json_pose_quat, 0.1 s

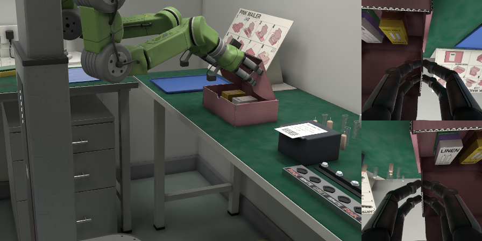R 499 -110 904, 81 0 -58, 0 100 0, 0, tips 19 -6 146, 18 7 146, -18 8 147, -18 -6 146. L 495 101 904, 81 3 -58, -4 100 0, 0, tips 19 7 146, 18 -7 146, -18 -8 147, -18 6 146. Base. Camera -285 -1436 1281, 36 88 -32, 93 -37 2
{"right": {"position": [0.499, -0.110, 0.904], "rotation": [0.456, 0.002, 0.890, 0.001], "gripper": 0.000, "thumb": [0.019, -0.006, 0.146], "index": [0.018, 0.007, 0.146], "middle": [-0.018, 0.008, 0.147], "ring": [-0.018, -0.006, 0.146]}, "left": {"position": [0.495, 0.101, 0.904], "rotation": [0.458, -0.017, 0.889, 0.007], "gripper": 0.000, "thumb": [0.019, 0.007, 0.146], "index": [0.018, -0.007, 0.146], "middle": [-0.018, -0.008, 0.147], "ring": [-0.018, 0.006, 0.146]}, "base": [0.000, 0.000, 0.000]}

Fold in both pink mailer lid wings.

{"right": {"position": [0.486, -0.109, 0.884], "rotation": [0.541, 0.021, 0.841, 0.003], "thumb": [0.019, 0.005, 0.141], "index": [0.018, -0.006, 0.140], "middle": [-0.018, -0.008, 0.139], "ring": [-0.018, 0.006, 0.139]}, "left": {"position": [0.482, 0.099, 0.884], "rotation": [0.544, -0.035, 0.839, 0.008], "thumb": [0.019, -0.002, 0.142], "index": [0.018, 0.004, 0.141], "middle": [-0.018, 0.008, 0.139], "ring": [-0.018, -0.007, 0.140]}}
